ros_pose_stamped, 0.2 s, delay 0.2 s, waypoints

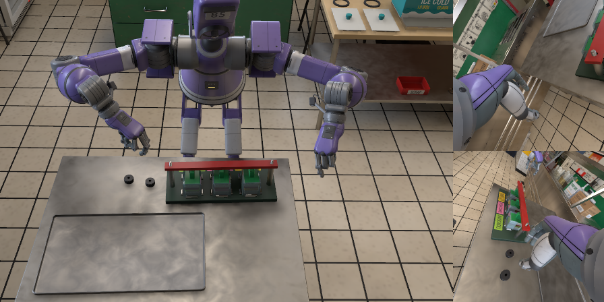R 469 -234 983, 1 0 -100, 42 91 1, 42, tips 15 18 124, 24 75 126, 6 75 125, -10 40 66. L 550 349 993, 13 21 -97, -88 48 -1, 35, tips 15 -12 125, 15 -81 125, 6 -43 74, -10 -40 66. Base. Camera 1535 15 2019, -71 2 -70, 1 100 3
right_pose: {position: {x: 0.4687, y: -0.2337, z: 0.9834}, orientation: {x: 0.217, y: 0.976, z: 0.002, w: 0.004}}
right_gripper: {position: 0.0423}
right_thumb: {thumb_x: 0.0152, thumb_y: 0.0181, thumb_z: 0.1241}
right_index: {index_x: 0.0238, index_y: 0.0753, index_z: 0.1257}
right_middle: {middle_x: 0.0062, middle_y: 0.0753, middle_z: 0.1253}
right_ring: {ring_x: -0.0100, ring_y: 0.0403, ring_z: 0.0659}
left_pose: {position: {x: 0.5503, y: 0.3493, z: 0.9933}, orientation: {x: -0.508, y: 0.852, z: 0.061, w: 0.109}}
left_gripper: {position: 0.0346}
left_thumb: {thumb_x: 0.0153, thumb_y: -0.0125, thumb_z: 0.1246}
left_index: {index_x: 0.0152, index_y: -0.0806, index_z: 0.1254}
left_middle: {middle_x: 0.0063, middle_y: -0.0435, middle_z: 0.0740}
left_ring: {ring_x: -0.0099, ring_y: -0.0401, ring_z: 0.0661}
base: {forward: 0.0000, left: 0.0000, turn_left: 0.000}

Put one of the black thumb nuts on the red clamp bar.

right_pose: {position: {x: 0.4654, y: -0.2699, z: 0.9005}, orientation: {x: 0.149, y: 0.989, z: -0.001, w: -0.001}}
right_gripper: {position: 0.0429}
right_thumb: {thumb_x: 0.0145, thumb_y: 0.0179, thumb_z: 0.1242}
right_index: {index_x: 0.0238, index_y: 0.0758, index_z: 0.1256}
right_middle: {middle_x: 0.0061, middle_y: 0.0745, middle_z: 0.1252}
right_ring: {ring_x: -0.0100, ring_y: 0.0404, ring_z: 0.0656}
left_pose: {position: {x: 0.5507, y: 0.3491, z: 0.9928}, orientation: {x: -0.508, y: 0.852, z: 0.061, w: 0.109}}
left_gripper: {position: 0.0348}
left_thumb: {thumb_x: 0.0154, thumb_y: -0.0136, thumb_z: 0.1245}
left_index: {index_x: 0.0143, index_y: -0.0804, index_z: 0.1254}
left_middle: {middle_x: 0.0063, middle_y: -0.0435, middle_z: 0.0741}
left_ring: {ring_x: -0.0099, ring_y: -0.0401, ring_z: 0.0662}
base: {forward: 0.0005, left: -0.0001, turn_left: 0.000}
